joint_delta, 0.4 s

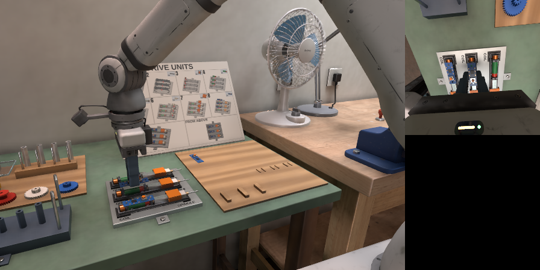R joints -45 30 99 0 52 -48, 442 387 892, 0 0 -100, 100 6 0, 18. Torso joints 417. Camera -95 420 1172, 89 -32 -33, -34 -94 0

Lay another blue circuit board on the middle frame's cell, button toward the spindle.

R499503500499499500482
